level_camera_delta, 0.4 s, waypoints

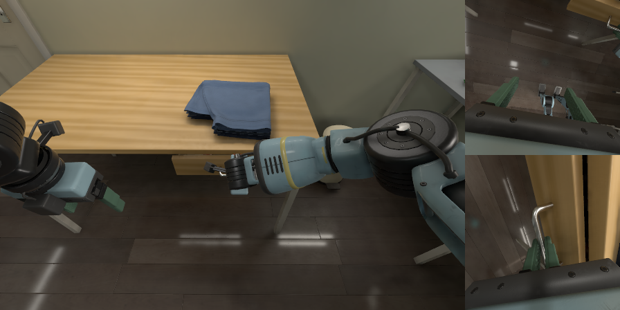R 19 575 414, 0 83 56, 0 -56 83, 10. L -268 369 195, 7 99 13, 100 -6 -2, 88. Base. Head 0 49. Camera 1281, 0 75 66, 100 0 0

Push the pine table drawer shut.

R502499527502501500490 L500501501499500500500 B500500500 E501499
